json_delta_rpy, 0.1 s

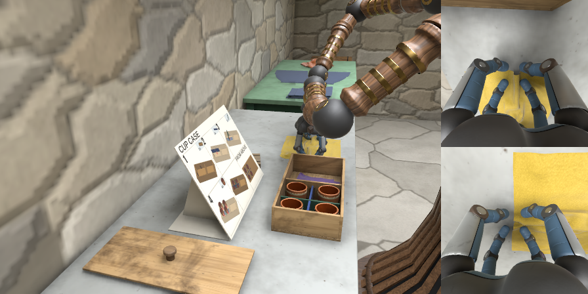R 494 -315 19, 1 -6 -100, 68 73 -4, 42, tips 0 -30 179, 33 -1 178, -1 32 179, -30 0 179. L 488 -54 19, -1 6 -100, 68 73 4, 42, tips 0 28 179, 30 0 179, 1 -33 179, -32 1 178. Base. Camera 394 1338 624, 30 -88 -38, -95 -31 -3

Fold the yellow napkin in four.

{"right": {"position": {"x": -0.6, "y": 1.3, "z": -1.1}, "grip": 0.18, "thumb": {"thumb_x": 0.0, "thumb_y": 1.6, "thumb_z": 0.0}, "index": {"index_x": -1.2, "index_y": 0.0, "index_z": -1.0}, "middle": {"middle_x": 0.0, "middle_y": -1.7, "middle_z": -1.0}, "ring": {"ring_x": 1.7, "ring_y": 0.0, "ring_z": -1.0}}, "left": {"grip": 0.17, "thumb": {"thumb_x": 0.0, "thumb_y": -1.6, "thumb_z": 0.0}, "index": {"index_x": -1.7, "index_y": 0.0, "index_z": 0.0}, "middle": {"middle_x": 0.2, "middle_y": 2.4, "middle_z": -0.8}, "ring": {"ring_x": 1.6, "ring_y": 0.0, "ring_z": 0.1}}}
